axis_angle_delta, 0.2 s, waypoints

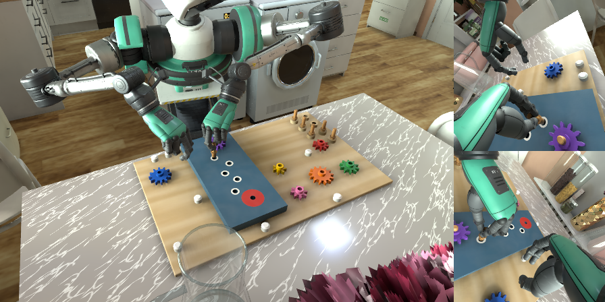R 522 -127 904, 0 0 -100, 71 71 0, 27, tips 15 26 124, 24 68 125, 6 68 125, -10 40 66, -21 39 60. L 466 -13 864, 3 -3 -100, -65 76 -4, 1, tips 16 -38 124, 24 -51 125, 7 -56 125, -11 -43 56, -22 -42 51. Base. Camera 1172 -166 1447, -74 20 -65, 27 96 0

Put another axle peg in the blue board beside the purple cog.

right position: 0.0 0.0 0.0; gripper: 2.8; thumb: 0.0 0.0 0.0; index: 0.0 0.0 0.0; middle: 0.0 0.0 0.0; ring: 0.0 -0.1 -0.1; little: -0.1 0.0 -0.1
left position: 0.0 0.0 -0.3; rotation: 0.94 -0.33 0.02 0.8; gripper: 0.0; thumb: 0.1 -1.2 -0.4; index: -0.2 0.5 -0.2; middle: -0.1 1.0 -0.5; ring: 0.0 0.0 0.0; little: 0.1 0.1 0.1
base: 0.0 0.0 0.0
